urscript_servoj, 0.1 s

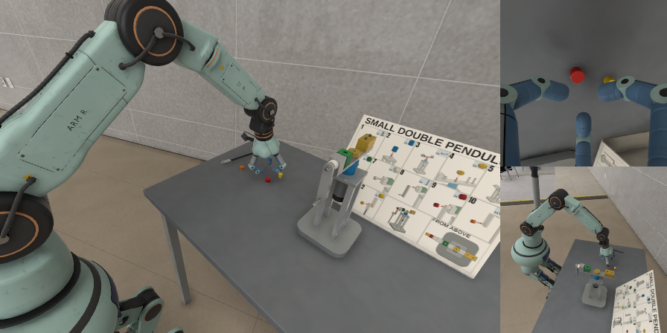R joints 4 32 87 2 35 19, 596 -46 60, 26 -2 -97, 88 -41 24, 34, tips 0 -26 133, 22 12 133, -21 12 133. Torso joints 183. Base. Camera 38 -462 529, 61 56 -56, 69 -72 4
servoj([0.0756, 0.5619, 1.5238, 0.0272, 0.6066, 0.3370])
rq_move(194)
set_thumb([0.000, -0.026, 0.133])
set_index([0.022, 0.012, 0.133])
set_middle([-0.021, 0.012, 0.133])
set_torso([0.183])
set_base([0.000, 0.000, 0.0000])

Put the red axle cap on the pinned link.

servoj([0.0721, 0.6993, 1.2968, 0.0150, 0.8708, 0.3504])
rq_move(191)
set_index([0.022, 0.013, 0.133])
set_middle([-0.022, 0.013, 0.133])
